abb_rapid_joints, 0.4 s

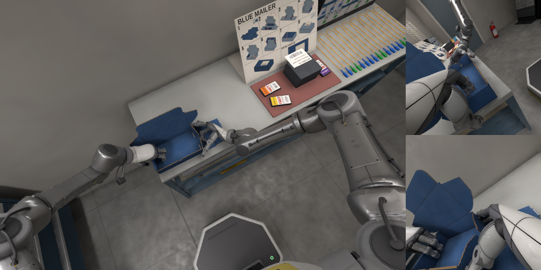R joints 51 47 -98 95 108 32 46, 607 -81 913, 6 96 -26, 99 -9 -10, 104, tips 7 -26 126, 26 127 129, 6 126 133, -11 34 92. L joints 75 43 -120 77 -12 27 73, 604 118 911, 1 0 -100, 3 100 0, 55, tips 13 -16 134, 26 -87 135, 7 -87 135, -10 -42 70. Torso joints 889. Base. Camera 279 -17 1786, 35 -11 -93, -46 -88 -7
T_ROB_R: MoveAbsJ [51.1,47.1,-98.4,95.2,107.9,31.8,46.0], vmax, fine, tool0;
T_ROB_R: g_MoveTo 103.7;
T_ROB_R: Set_thumb [6.8,-26.3,126.1];
T_ROB_R: Set_index [26.2,126.8,128.6];
T_ROB_R: Set_middle [5.9,126.2,133.1];
T_ROB_R: Set_ring [-11.4,34.5,91.6];
T_ROB_L: MoveAbsJ [75.4,43.4,-120.1,76.8,-11.6,26.9,72.9], vmax, fine, tool0;
T_ROB_L: g_MoveTo 54.7;
T_ROB_L: Set_thumb [12.9,-15.8,133.9];
T_ROB_L: Set_index [25.6,-86.7,135.3];
T_ROB_L: Set_middle [6.6,-86.8,135.1];
T_ROB_L: Set_ring [-10.3,-42.0,69.6];
Set_torso [889.0];
Set_base [0.0,0.0,0.0];

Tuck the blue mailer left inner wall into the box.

T_ROB_R: MoveAbsJ [50.8,46.7,-98.2,94.6,107.1,31.7,47.1], vmax, fine, tool0;
T_ROB_R: Set_thumb [6.6,-25.8,126.1];
T_ROB_R: Set_index [26.2,125.2,129.4];
T_ROB_R: Set_middle [5.8,126.1,133.1];
T_ROB_R: Set_ring [-10.6,34.8,91.4];
T_ROB_L: MoveAbsJ [74.9,42.5,-120.4,75.3,-11.2,28.1,73.0], vmax, fine, tool0;
T_ROB_L: g_MoveTo 55.6;
T_ROB_L: Set_thumb [12.5,-15.7,134.6];
T_ROB_L: Set_index [26.0,-86.9,135.8];
T_ROB_L: Set_middle [6.6,-87.0,135.4];
T_ROB_L: Set_ring [-11.2,-44.6,79.9];
Set_torso [888.1];
